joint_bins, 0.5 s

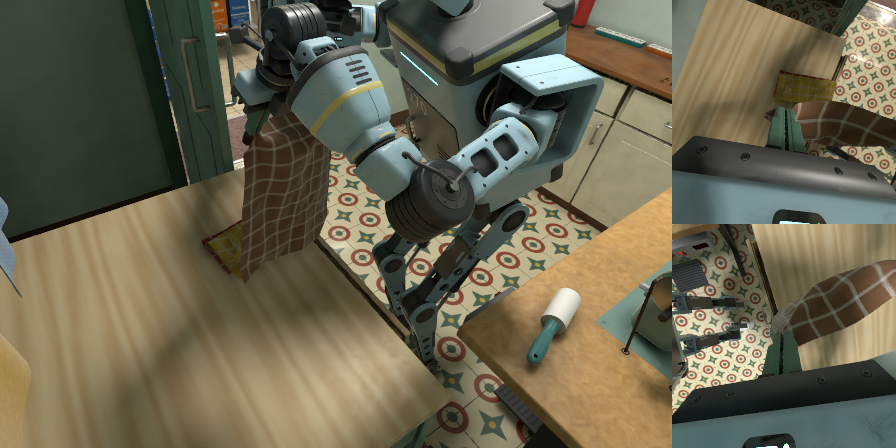R joints 115 11 -59 112 94 -106 -1, 369 24 567, 12 24 -96, 97 19 17, 2. L joints 109 32 -55 99 85 -97 -2, 537 108 567, 27 -36 -89, -90 -42 -11, 1. Torso joints 440. Base. Camera 649 806 974, -27 -68 -68, -94 34 4

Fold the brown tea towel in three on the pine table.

128 128 128 128 128 128 128 0 128 128 128 128 128 128 128 0 128 128 128 128
